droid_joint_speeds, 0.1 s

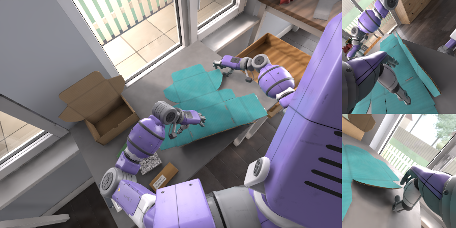R joints 74 20 -23 48 87 -47 -68, 706 -147 16, 33 33 -89, 62 64 46, 22, tips 16 21 107, 17 72 107, 6 44 74, -10 40 66. L joints 68 45 -48 116 75 -77 -31, 416 97 48, 0 9 -100, -9 99 9, 96, tips 15 12 123, 21 -106 124, 4 -106 125, -13 -107 122. Torso joints 386. Base. Camera 129 151 795, 46 2 -89, -23 -96 -14

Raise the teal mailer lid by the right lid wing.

[0.00, 0.00, 0.00, -0.01, 0.00, 0.00, -0.01, 0.77, 0.009, 0.002, 0.000, 0.000, 0.000, 0.000, 0.000, 0.000, 0.000, 0.000, 0.000, 0.000, -0.15, 0.01, -0.06, -0.05, -0.11, 0.14, -0.10, 0.00, 0.000, 0.000, 0.000, 0.000, 0.000, 0.000, 0.000, 0.000, 0.000, 0.000, 0.000, 0.000, 0.000, 0.000, 0.000, 0.00]
